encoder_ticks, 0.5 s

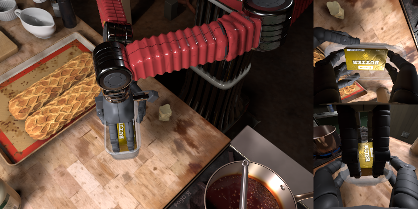R joints 61 16 -72 82 43 -30 109, 654 122 120, 57 71 -41, 77 -63 0, 76, tips 18 -46 146, 18 46 146, -18 42 146, -18 -42 146. L joints 94 12 -101 44 -80 85 83, 675 149 131, 0 0 -100, 61 79 0, 99, tips 18 58 148, 18 -57 148, -18 -58 148, -18 58 148. Torso joints 513. Camera 890 488 810, -40 -40 -82, -72 70 1
2740,2235,1233,2985,2534,1710,3289,76,18,-46,146,18,46,146,-18,42,146,-18,-42,146,3122,2189,896,2547,1135,3011,2996,99,18,58,148,18,-57,148,-18,-58,148,-18,58,148,513

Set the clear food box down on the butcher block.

2739,2235,1232,2983,2535,1715,3286,61,18,-34,146,18,20,142,-18,17,142,-18,-17,141,3165,2194,908,2551,1147,3056,2994,109,19,64,146,18,-60,146,-18,-62,147,-18,63,146,513
